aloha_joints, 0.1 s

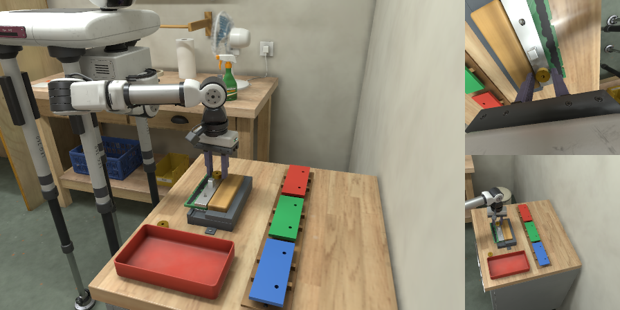R joints 90 109 -83 110 -69 90 116, 621 -240 73, 0 1 -100, -100 9 0, 34. Torso joints 552. Base. Camera 923 -956 522, -30 84 -46, 94 33 -2
[1.576, 1.903, -1.445, 1.920, -1.208, 1.568, 2.021, 0.31, 0.552, 0.000, 0.000, 0.000]

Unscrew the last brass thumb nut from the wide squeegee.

[1.576, 1.928, -1.459, 1.915, -1.187, 1.552, 2.508, 0.19, 0.550, 0.000, 0.000, 0.000]
